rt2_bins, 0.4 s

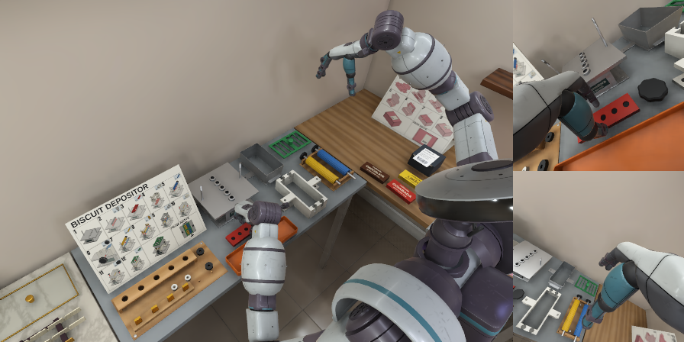R 622 -356 1397, 0 0 -100, 100 0 0, 119, tips 21 -14 152, 30 130 154, 6 130 155. L 620 40 894, 1 1 -100, -100 1 -1, 28, tips 21 -25 153, 22 -92 155, 9 -54 93. Base. Camera 27 564 2052, 50 -47 -73, -66 -75 4

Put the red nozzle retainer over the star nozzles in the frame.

0 128 128 128 128 128 128 0 128 128 128 128 128 128 128 128 128 128 128 128 128 128 128 178 128 129 128 128 127 128 128 128 128 128 128 128
